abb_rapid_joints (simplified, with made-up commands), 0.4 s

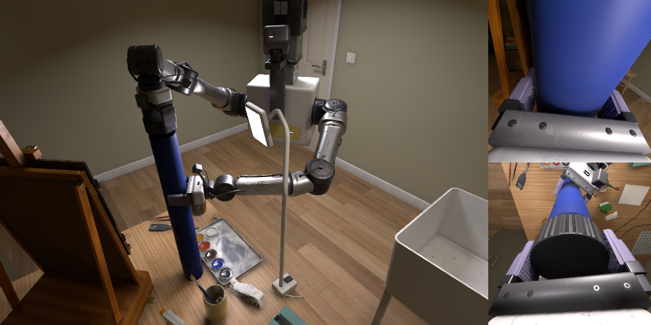R joints 126 15 -107 38 117 -113 -135, 628 -214 695, 0 0 -100, 38 93 0, 87. L joints 76 4 -82 72 64 -2 10, 631 -219 439, 40 -92 -1, -92 -40 0, 80. Torso joints 585. Camera 1246 288 1032, -78 -31 -54, -34 94 -4
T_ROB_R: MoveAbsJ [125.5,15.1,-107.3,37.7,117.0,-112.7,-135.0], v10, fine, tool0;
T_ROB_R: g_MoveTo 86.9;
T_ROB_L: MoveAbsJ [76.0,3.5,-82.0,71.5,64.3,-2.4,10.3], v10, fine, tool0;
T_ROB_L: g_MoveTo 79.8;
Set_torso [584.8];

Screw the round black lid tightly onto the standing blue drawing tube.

T_ROB_R: MoveAbsJ [125.3,15.7,-107.1,39.2,117.0,-112.2,-134.2], v20, fine, tool0;
T_ROB_R: g_MoveTo 77.0;
T_ROB_L: g_MoveTo 69.7;
